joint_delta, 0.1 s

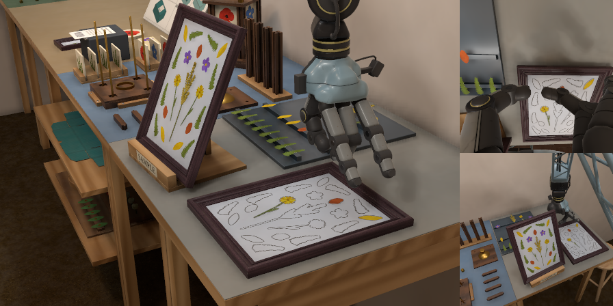R joints -4 52 -17 95 20 35 64, 758 -112 55, 0 -4 -100, 4 -100 4, 18, tips 0 -22 158, 30 124 157, 0 19 160, -30 121 160. Torso joints 618. Camera 252 -1013 560, 30 85 -44, 93 -36 -4

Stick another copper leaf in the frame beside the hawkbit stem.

R466504500481503520531500t500500500i500500500m500500500r500504496
